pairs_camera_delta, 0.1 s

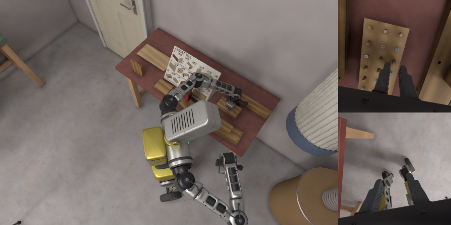R 313 332 1354, 2 43 90, -16 89 -43, 45. L 458 -37 1676, 2 44 90, -62 71 -33, 18. Base. Camera 1580, -2 -43 -90

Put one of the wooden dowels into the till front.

R: position x=+0 y=+0 z=+0 | L: position x=-1 y=+6 z=+13 rotation rx=+0.0 ry=+0.1 rz=-0.1 | base forward=+0 left=+0 turn_left=+0.0
